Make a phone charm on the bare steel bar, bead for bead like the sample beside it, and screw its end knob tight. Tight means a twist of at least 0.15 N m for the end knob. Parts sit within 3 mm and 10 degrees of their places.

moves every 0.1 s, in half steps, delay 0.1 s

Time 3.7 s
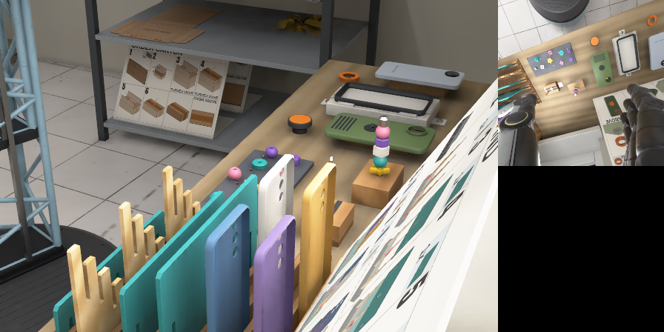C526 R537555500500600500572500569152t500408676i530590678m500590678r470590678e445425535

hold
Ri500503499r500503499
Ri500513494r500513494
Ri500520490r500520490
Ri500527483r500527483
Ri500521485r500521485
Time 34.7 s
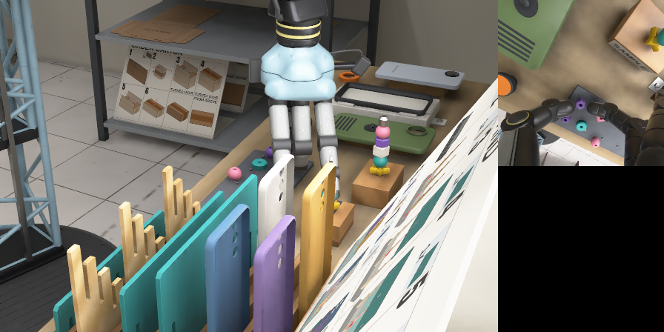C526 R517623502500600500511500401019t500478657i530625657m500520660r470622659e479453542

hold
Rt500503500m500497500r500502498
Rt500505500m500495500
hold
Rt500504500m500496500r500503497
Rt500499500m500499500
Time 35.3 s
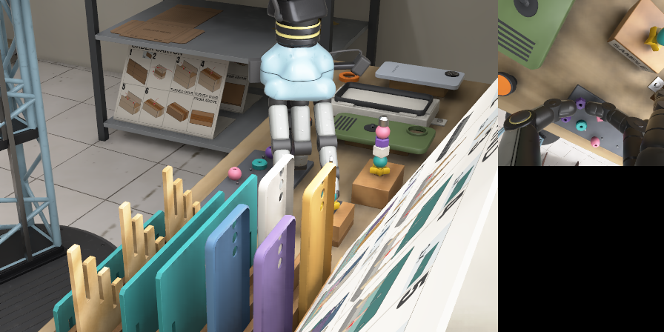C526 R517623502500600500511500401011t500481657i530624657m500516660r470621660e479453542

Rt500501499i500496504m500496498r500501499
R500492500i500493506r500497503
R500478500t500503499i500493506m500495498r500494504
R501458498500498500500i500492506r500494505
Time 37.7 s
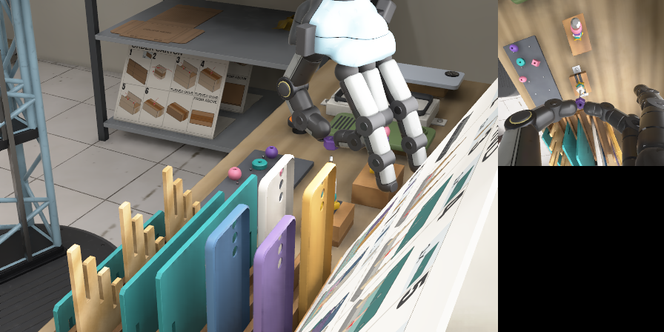C526 R526596460500600500571500430010t500481658i530600674m500514660r470601674e465449520

R500516500
R500516500
R500522500
R500526500e512516497
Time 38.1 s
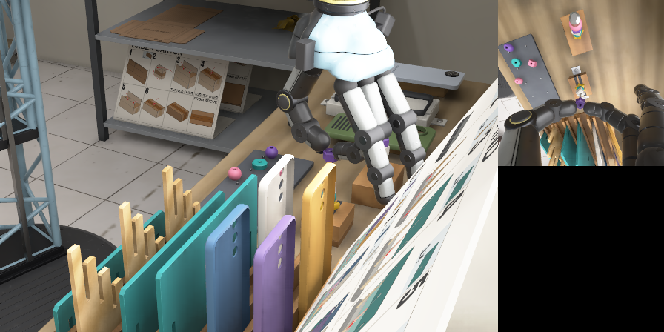C526 R526600460500600500571500430010t500481658i530600674m500514660r470601674e467451519

R500530500e513518495
R500528500e510516493
R498520499e507512494
R499510502e503506497
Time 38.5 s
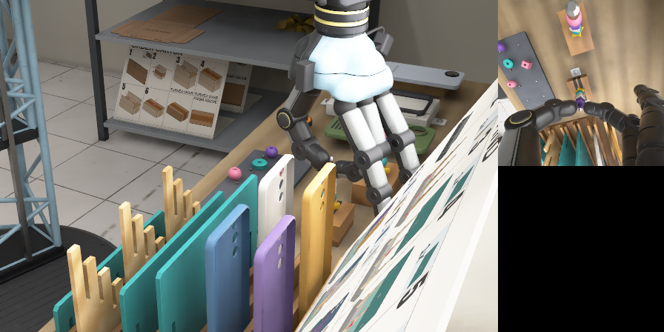C526 R526606460500600500571500430010t500481658i530600674m500514660r470601674e469454518

R499504502e501502498
Re501502498
hold
hold
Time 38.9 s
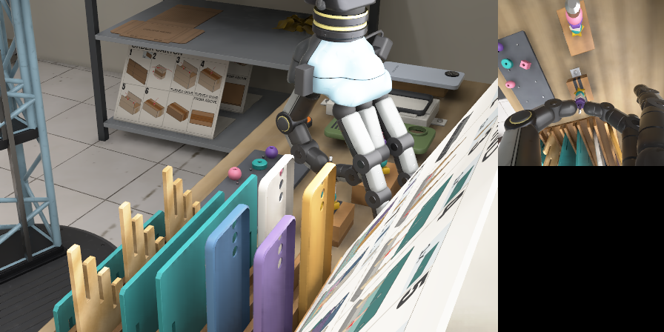C526 R526607460500600500571500430010t500481658i530600674m500514660r470601674e469455517

hold
hold
hold
R500500500
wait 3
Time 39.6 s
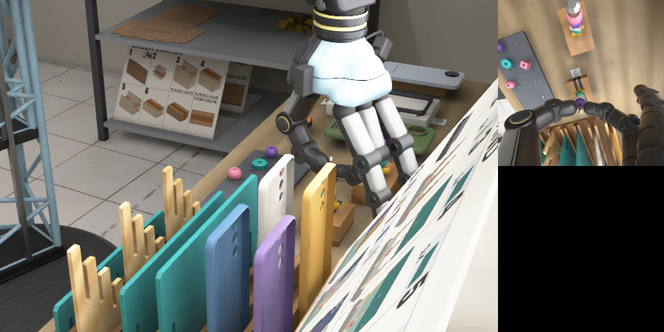C526 R526607460500600500571500430009t500481658i530600674m500514660r470601674e469455517

R500500500500498500500t500502499m500498499
R500500500500496500500t500501500m500499500
Rt500499500m500501500
R500496500
R500484500500502500500t500498500m500502500
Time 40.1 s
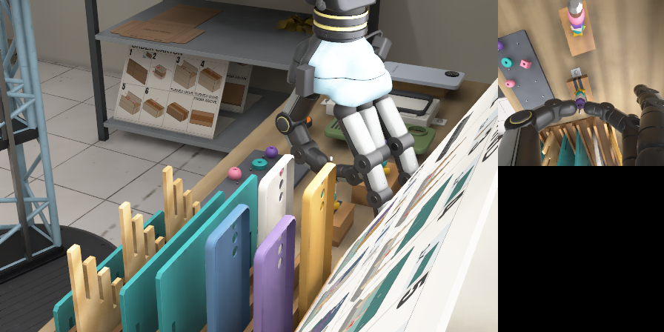C526 R526607460500600500572500431010t500481658i530600674m500514660r470601674e469455517

R500470500t500497500i500507496m500504500r500507496
R497448501t500496500i500515491m500505500r500515490
R492436508502492501500t500497500i500516490r500516489
R468444532503470499500i500515489r500515489
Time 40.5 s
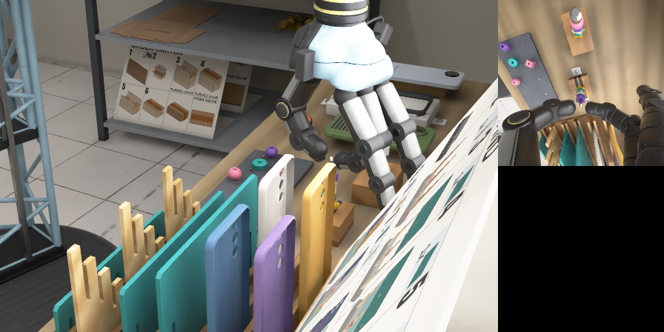C526 R525600460500600499572500430016t500479658i530607670m500518660r470607670e467451519

R444466558500448500500i500510492r500510492
R430494570500436500500i500507494r500507495
R432518571502430501500r500504497
R434536565501428503500i500502498
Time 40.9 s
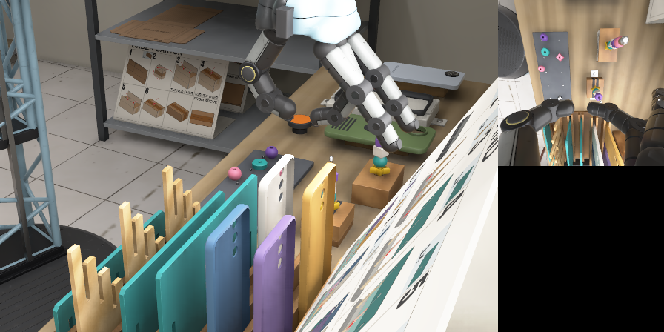C526 R516593470501600499591499458020t500477658i530622659m500520660r470623659e456439522

R440542563501428503500
R445550561502432501500
R450556550502440501500
R460556537502454501500
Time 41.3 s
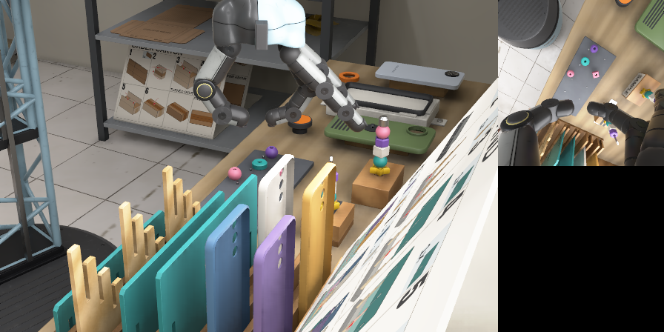C526 R503602484500600499599500510020t500477658i530624657m500520660r470624657e450436519

R473552527502466501500
R486542516500480500500
R493528506500490500500
R497514503500496500500
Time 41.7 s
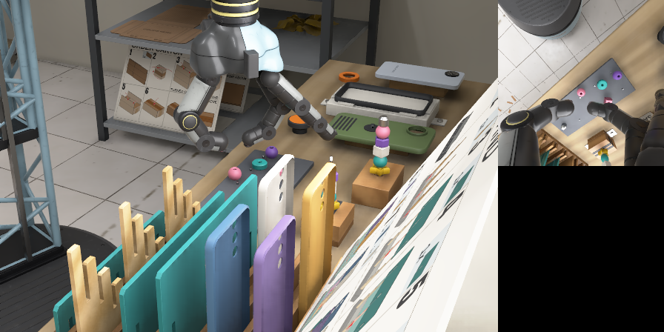C526 R496613490500600500593500537020t500477658i530624657m500520660r470624657e452440515

R498504499500498500500
hold
R500500500
R500502500
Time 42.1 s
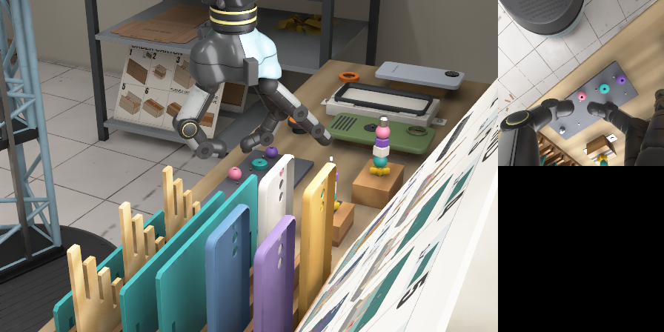C526 R496615491500600500592500539020t500477658i530624657m500520660r470624657e453441514

R502514501
R505528502
R504534502
R502530501
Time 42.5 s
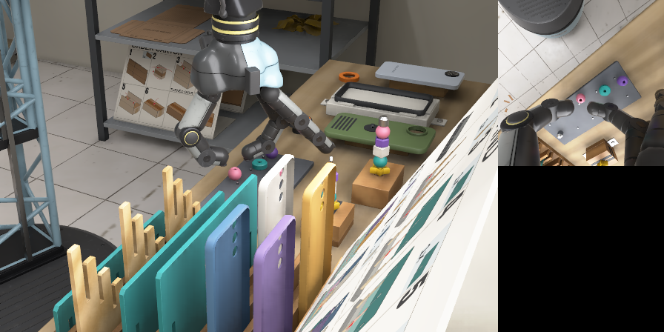C526 R497619491500600500592500539020t500477658i530624657m500520660r470624657e455444513

R500522500
R499516502
hold
hold
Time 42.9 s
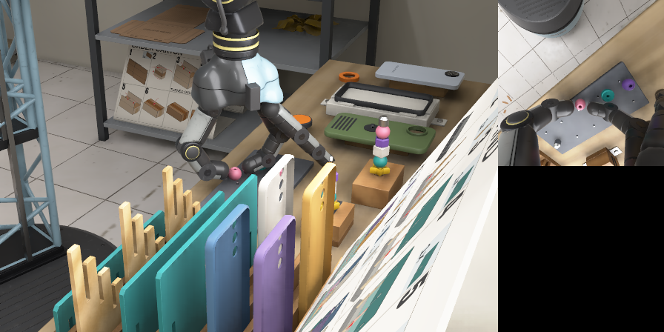C526 R497623491500600500592500539020t500477658i530624657m500520660r470624657e458447512

hold
Rt500504500m500497500
Rt500505500m500495500
R500500500t500505500
Rt500504500m500496500
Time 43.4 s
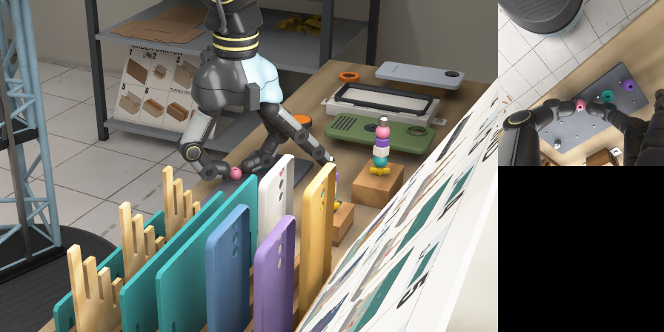C526 R497623491500600500592500539013t500480658i530624657m500517660r470624657e458447512

Rt500500499i500499501m500498499
Rt500501498i500494505m500497498r500496504
R500494500i500493506r500493506
R500480500t500502499i500492506m500496499r500492506
R507460494500494500500i500492506r500495504e480474511
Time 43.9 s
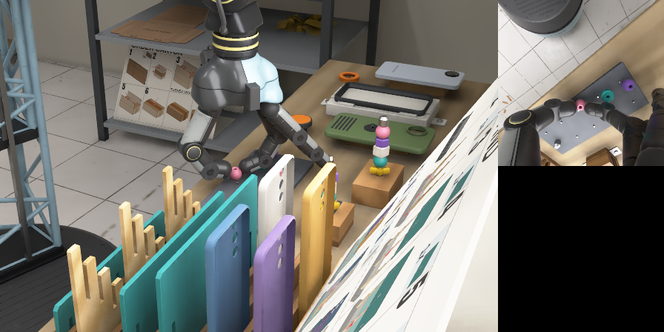C526 R497623491500600500592500539011t500481657i530620661m500515660r470620661e458447512

R516442483500484500500i500492506r500498501e470468509
R532434466500464500500t500503499i500493505m500496498r500501499e462472492
R547434448502442501500i500493504e457486473
R555440439502428501500
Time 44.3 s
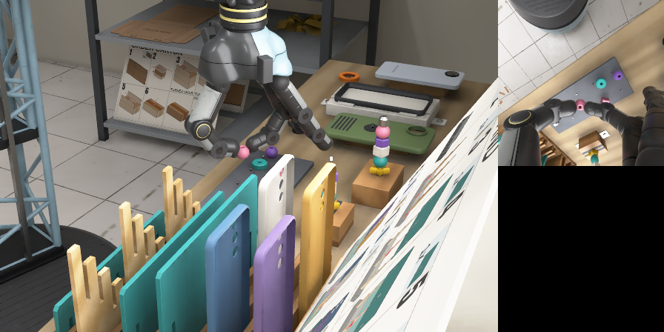C526 R500611487500600499586500552011t500481658i530611668m500515660r470610669e452441513

R558448438502422501500
R558454438500422500500
R559460434501424498500
R558468438501432498500
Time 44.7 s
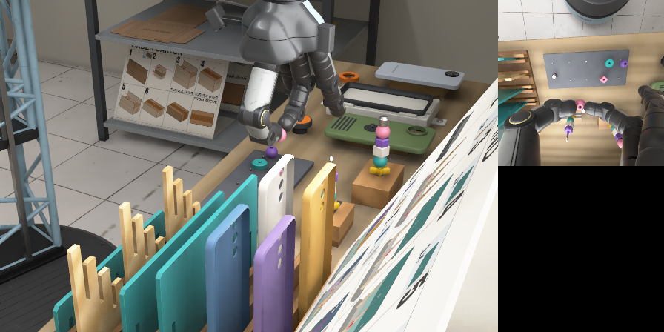C526 R512599474499600500545500590011t500481658i530606670m500515660r470610669e444443504

R553476444500448500500
R543486456500464500500
R532494468501478498500
R517498481499488497500
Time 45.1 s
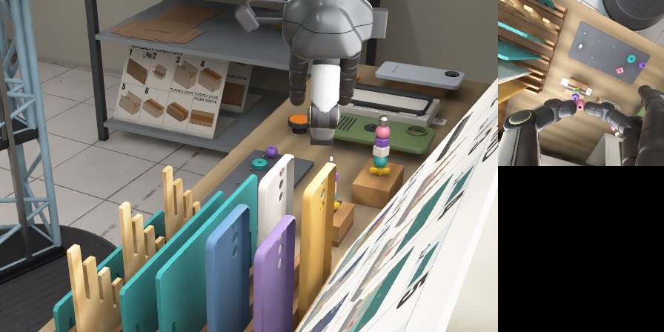C526 R524594462499600500505500600011t500481658i530606670m500515660r470610669e443450494

R508500492498496499500
hold
hold
R497500501
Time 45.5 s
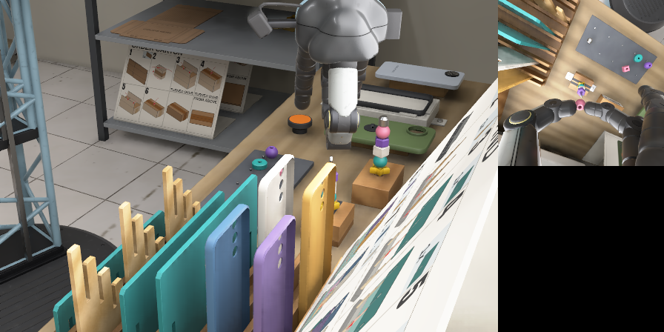C526 R526594460500600500500500600011t500481658i530606670m500515660r470610669e443452493

R499504502
R498514504
R498520504
R498520504
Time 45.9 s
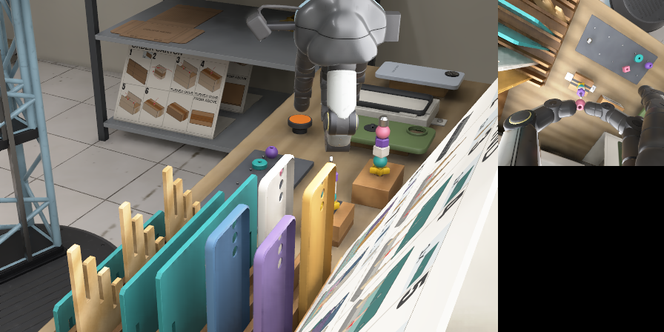C526 R526595460500600500500500600011t500481658i530606670m500515660r470610669e443452493

R499516502
R500516500
R500520500
R500526500
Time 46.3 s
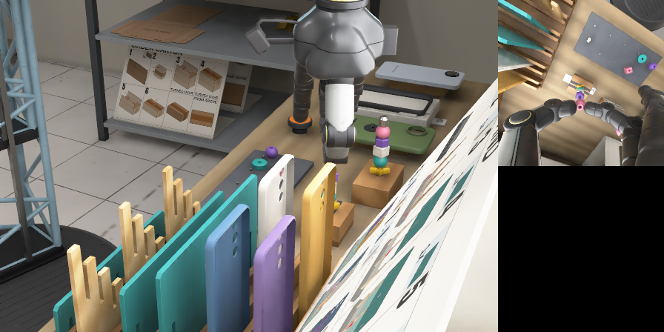C526 R526599461500600500500500600011t500481658i530606670m500515660r470610669e445454492

R500524500
R500516500
R498506499
hold
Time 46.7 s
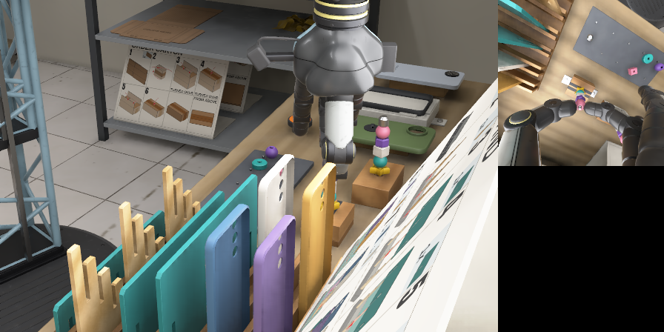C526 R526603461500600500500500600011t500481658i530606670m500515660r470610669e446457491

hold
R500502500
hold
R500502500500498500500t500501499m500498499r500502499
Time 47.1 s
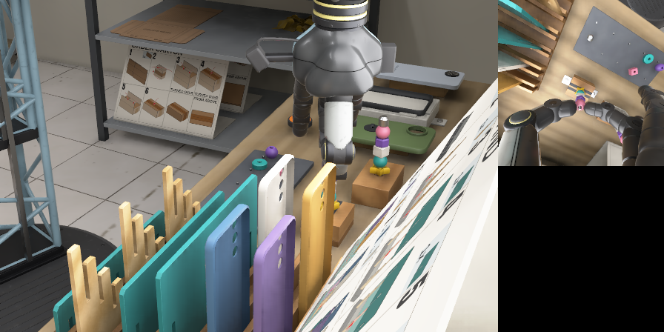C526 R526603460500600500500500600011t500481658i530606670m500515660r470610669e446457491

R500502500500496500500t500500501m500499500r500501500
Rt500499500m500501500
R500500500
R499494502t500498500m500502500
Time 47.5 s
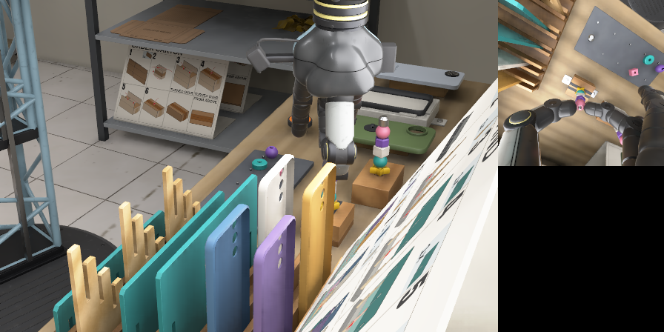C526 R526604460500600500498500600011t500481658i530606670m500515660r470610669e446457491

R500480500500502500500t500498500m500502500
R489474500t500497500i500503498m500504500r500503498
R472476503500496500500i500511493r500508494
R451498507500482500500i500512492r500507495
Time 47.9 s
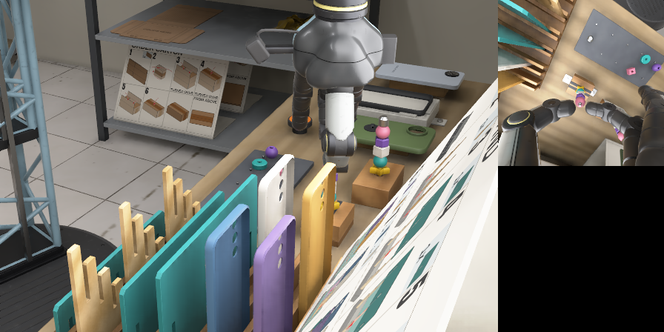C526 R525600460500600500499500600016t500479658i530606670m500518660r470610669e445454491

R427528512502468501500i500511492r500506495
R415548511502462501500i500509493m500501500r500506495
R417550510501460498500i500507495r500507494
R430544511501466498500r500507494
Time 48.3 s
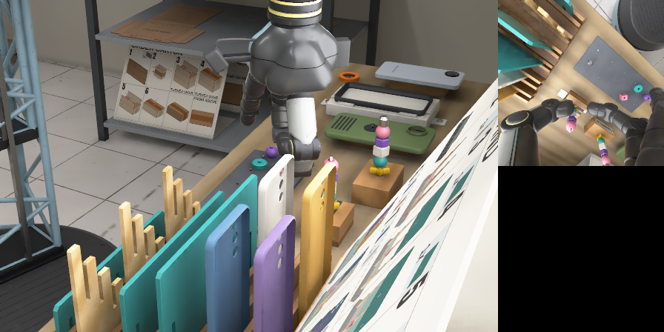C526 R511605462500600500479500598020t500477658i530620661m500520660r470618663e437451489

R441536509500476500500
R456528505499484502500
R472518505502490501500
R483510504502496501500
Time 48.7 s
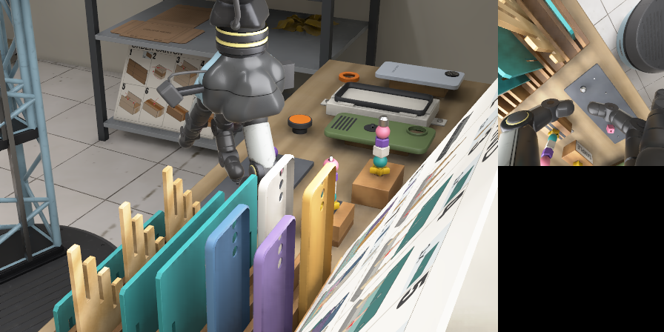C526 R498613464500600499460501591020t500477658i530624657m500521660r470624658e432452485

R491504500i500500499
hold
Ri500501499
hold
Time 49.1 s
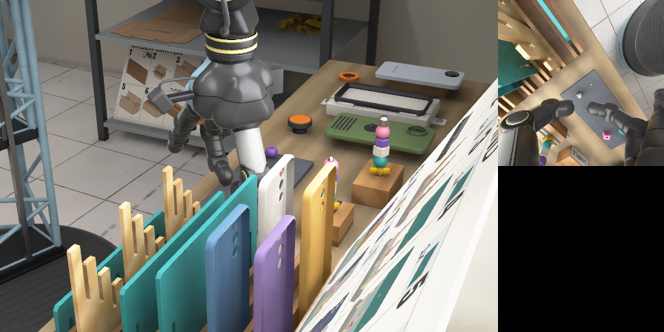C526 R496614465500600500458500591020t500477658i530623658m500521660r470624657e431452484

R500508500
R501520498t500504499i500497502m500495498r500499501
R501530498t500501500i500499500m500499500r500500499
R500532500t500502499i500500501m500497499r500500499
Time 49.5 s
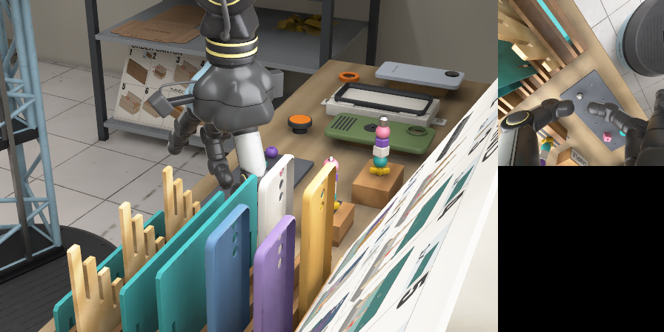C526 R496616464500600500458500591019t500478658i530624657m500520660r470624657e432454484

R500528500t500506497i500498502m500491496r500496503
R500520500t500499500i500501500m500499500r500501499
R499512502t500503499i500497503m500495498r500499502
Rt500499502i500502498m500505503r500503498
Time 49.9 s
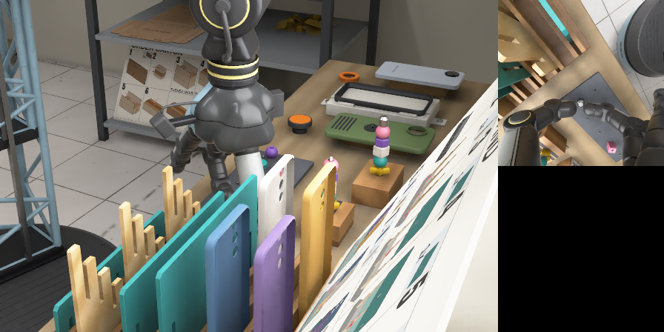C526 R496622464500600500458500591009t500481656i530623658m500513657r470622659e434458482

R500500500i500501499
Rt500499501
Ri500501499
Rt500504500m500496500
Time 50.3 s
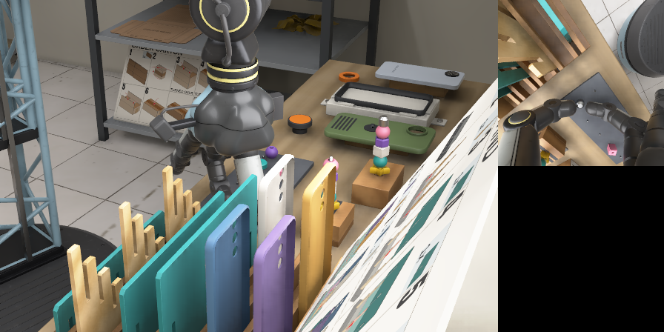C526 R496623464500600500458500591014t500480658i530624657m500518660r470625657e435458482

Rt500506500m500495500
Rt500505500m500495500
Rt500504500m500495500
Rt500500499i500499501m500498498r500499501
Rt500501498i500495504m500495497r500497503
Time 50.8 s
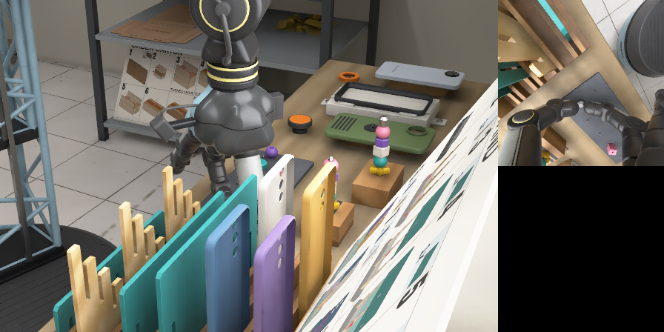C526 R496623464500600500458500591007t500484658i530624657m500514661r470625657e435458482

R500494500i500493506r500494505
R500482500t500503498i500492506m500495498r500493505
R507466499500492500500i500492506r500494505
R519452497500478500500t500504498i500492506m500494498r500492506
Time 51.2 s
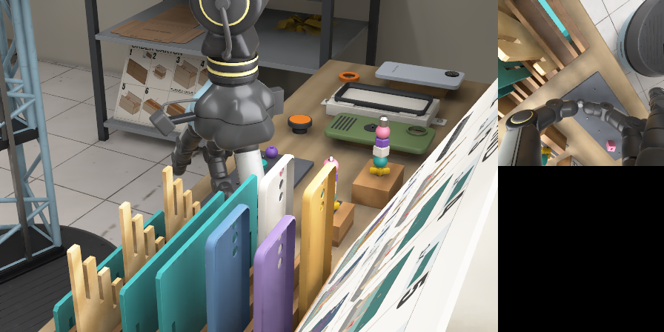C526 R496620464500600500457500590007t500483658i530617663m500513660r470618663e434457482

R533444495500460500500t500505498i500492505m500494497r500492506
R546440494500442500500i500492505m500493496r500492505
R553444493500432500500i500492505r500492505e483502488
R553450493502428501500t500505497i500492505m500492496r500492505e487510485
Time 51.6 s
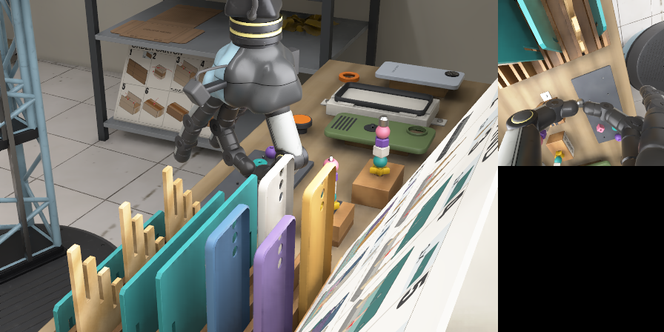C526 R504608463500600500429500571006t500484658i530607670m500513660r470609669e429454482

R555454494502428501500i500492504r500492505e487520479
R558456493501430498500i500493504r500494503e478538460
R553466495501442498500i500494503e472552449
R537480495501462498500r500497501e473556451
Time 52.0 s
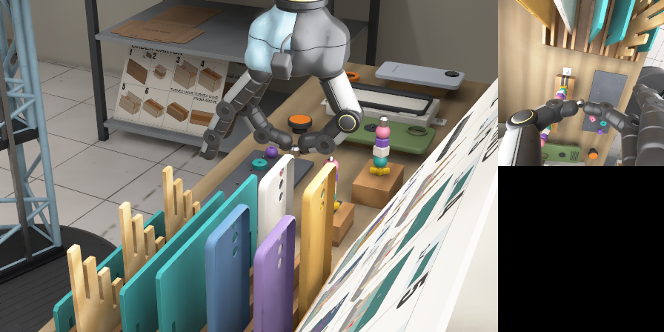C526 R516598462500600500403500525006t500484658i530598675m500513660r470600674e426458477

R527490499500478500500r500496501e473564451
R523494501500484500500e469578445
R522494499501484498500r500497501e466596439
R522496499501484498500e469610441
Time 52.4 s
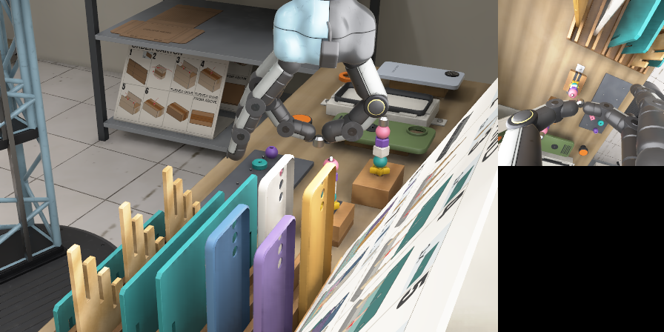C526 R522595461499600500400499507006t500484658i530595676m500513660r470595675e420472466

R523498497500488500500e479618449
R517502496500494500500e487592466
Re493542486
R502500501
